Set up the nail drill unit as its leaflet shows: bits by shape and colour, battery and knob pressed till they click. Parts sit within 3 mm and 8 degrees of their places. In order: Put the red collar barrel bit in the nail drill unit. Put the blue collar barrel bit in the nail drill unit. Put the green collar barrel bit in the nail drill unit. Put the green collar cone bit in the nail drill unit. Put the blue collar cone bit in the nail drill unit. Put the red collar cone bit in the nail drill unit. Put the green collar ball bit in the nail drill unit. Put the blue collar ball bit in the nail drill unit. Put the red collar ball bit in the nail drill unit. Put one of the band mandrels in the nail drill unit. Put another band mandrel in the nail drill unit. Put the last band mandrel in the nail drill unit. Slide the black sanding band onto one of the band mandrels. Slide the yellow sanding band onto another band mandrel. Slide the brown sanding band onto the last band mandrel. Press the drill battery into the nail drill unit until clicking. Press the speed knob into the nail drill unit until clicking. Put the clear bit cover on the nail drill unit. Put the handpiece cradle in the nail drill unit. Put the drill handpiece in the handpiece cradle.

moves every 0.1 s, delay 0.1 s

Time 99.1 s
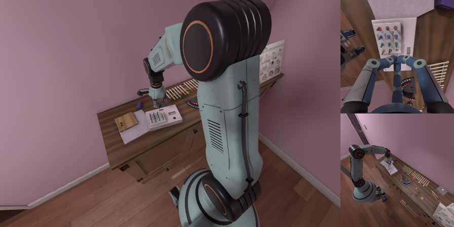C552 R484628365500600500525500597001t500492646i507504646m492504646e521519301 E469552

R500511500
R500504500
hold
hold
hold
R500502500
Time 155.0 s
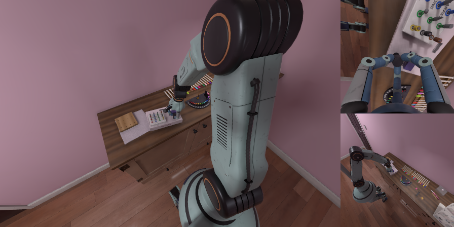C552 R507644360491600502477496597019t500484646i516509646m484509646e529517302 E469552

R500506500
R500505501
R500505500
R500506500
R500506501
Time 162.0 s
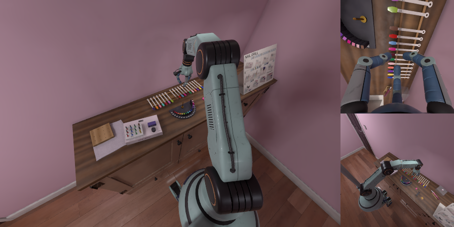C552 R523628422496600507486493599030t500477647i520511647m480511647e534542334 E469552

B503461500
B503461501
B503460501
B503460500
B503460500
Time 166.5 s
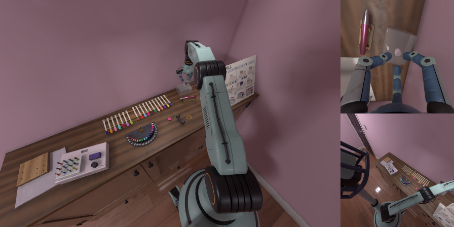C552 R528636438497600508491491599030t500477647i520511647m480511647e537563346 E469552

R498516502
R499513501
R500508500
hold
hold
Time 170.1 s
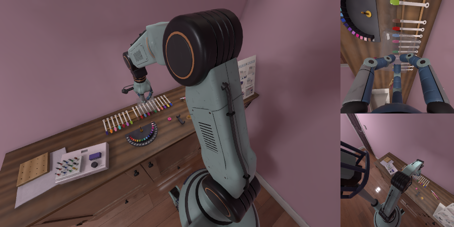C552 R458619365498600509493491599012t500487646i513507646m487508646e512521300 E469552

R456496456
R456496456
R456496456
R457496456
R457496456
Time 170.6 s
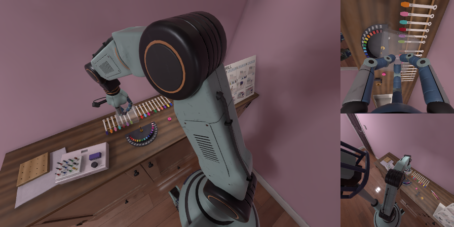C552 R437617343498600509492491599012t500487646i513507646m487508646e506521294 E469552

R457496456
R457496456
R456496456
R456496456
R456496456
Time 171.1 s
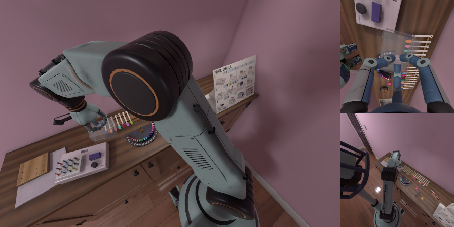C552 R411615316498600509492491599012t500487646i513507646m487508646e491527285 E469552

R456496456
R457496456500499501500
R457496456
R458497457
R462501461
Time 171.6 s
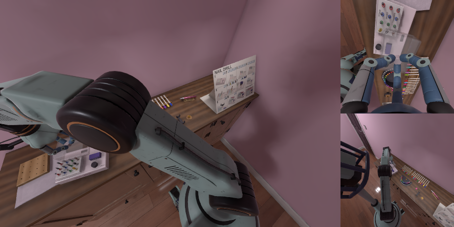C552 R388612292498600509492491599012t500487646i513507646m487508646e475539276 E469552

R468507467
R481513480
R492517492
R498512499
hold
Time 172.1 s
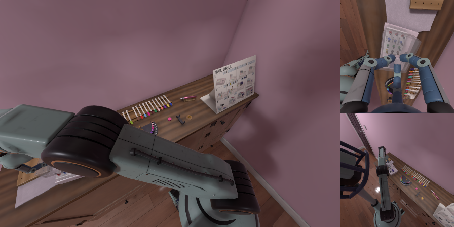C552 R379618282498600509492491599012t500487646i513507646m487508646e467549271 E469552

hold
hold
R502501499499501500500
R503504498
R502508499499501500500
R500511500
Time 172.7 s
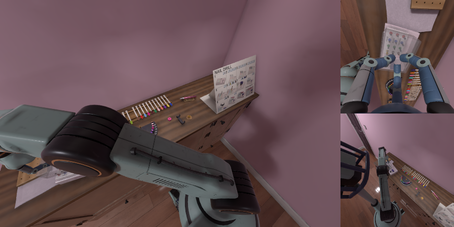C552 R379619282498600508492492599012t500487646i513507646m487508646e467548272 E469552

R500513500499500500500
R500513500
R500512500
R500511500
R500510500
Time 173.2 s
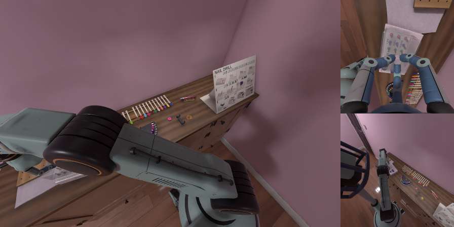C552 R379627282498600507493493600012t500487646i513507646m487508646e466550272 E469552

R500509501
R500508501
R500506500
R500505500t500518490i477486483m523488484
R500505500
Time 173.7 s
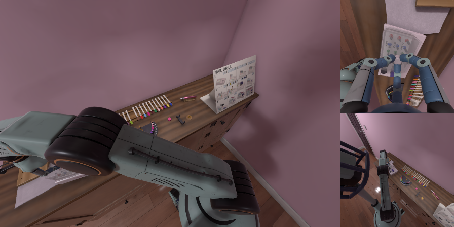C552 R379631282498600507493493600012t500487646i513507646m487508646e466551272 E469552

R500504500
R500503500
R501502500
hold
hold
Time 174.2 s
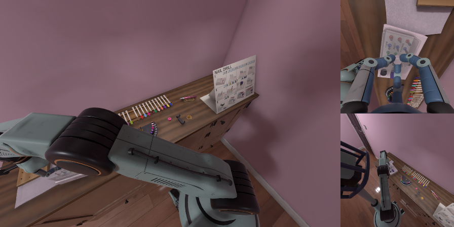C552 R379633282498600507493493600012t500487646i513507646m488508646e466551272 E469552

hold
Rt500509495i488492493m512493493
Rt500501500i499500500m501500500
Rt500498500i502501500m498501500
Rt500496500i503502500m497502500
hold
Ri502501500m498501500
Rt500498500
hold
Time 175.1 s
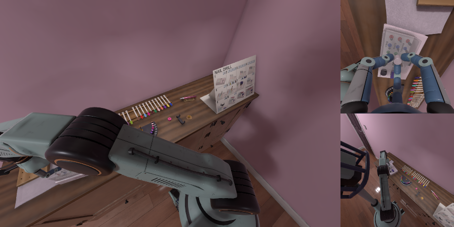C552 R379633282498600507493493600022t500481646i517510647m484510646e466551272 E469552

hold
Rt500499500m499500500
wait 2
R500490500t500491500i508505500m492504500
R502479501
R513474506500501500500
R525478512500502500500
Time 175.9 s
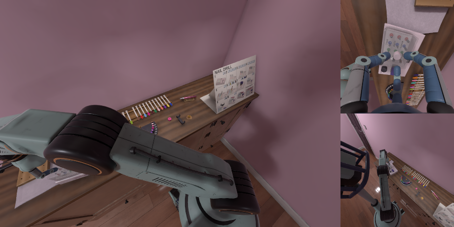C552 R380627282497600507493493600037t500473647i523513647m477513646e467549272 E469552

R539488520500504500500m499501500
R549499525500505500500
R553504527500505500500
R553505526500505500500
R553505526500506500500
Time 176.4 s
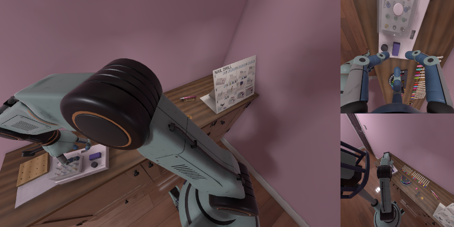C552 R404624295497600507501493600041t500472646i525515647m475514646e484531278 E469552

R553505526500507500500
R553504526500507500500
R552504526500507500500
R553505527500508500500
R553505527500508500500
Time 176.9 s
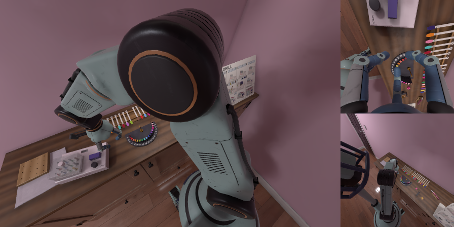C552 R435627311496600507516494599041t500472646i525515647m475514646e506517282 E469552

R553505527500508500500
R552505526500508500500
R553505526500507500500
R553505526500507500500
R553505526500508500500
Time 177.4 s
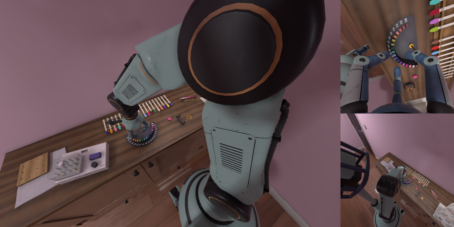C552 R464630326495600507530495595041t500472646i525515647m475514646e522512283 E469552

R552505527500508500500
R552505527501507500500
R553505527501506499500
R553505527500506499500
R553505527500506500500
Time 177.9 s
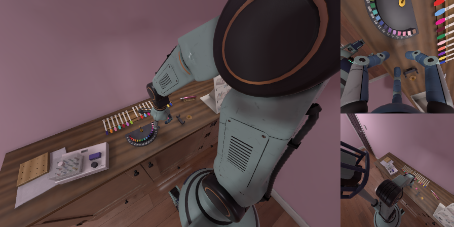C552 R490632339495600507541495591041t500472646i525515647m475514646e529510283 E469552

R552505527500506500500
R551506527500505499500
R544510524500504499500
R534515520500503499500
R520519513501502499500
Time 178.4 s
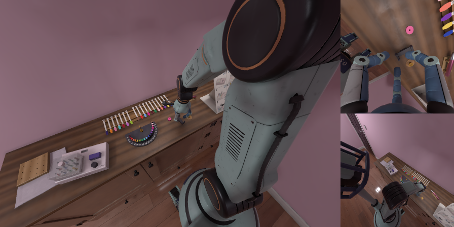C552 R517638353495600507549497587041t500472646i525515647m475514646e534512291 E469552

R507519506
R501511502
hold
R500500500
hold
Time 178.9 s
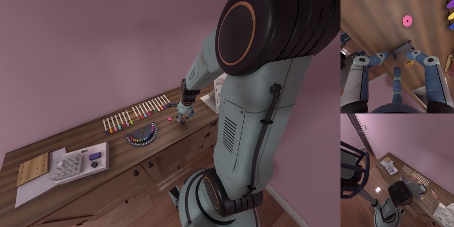C552 R519643355495600508550496586041t500472646i525515647m475514646e533514295 E469552

R499501500
R500507500
R501513500
R501516501
R501516501
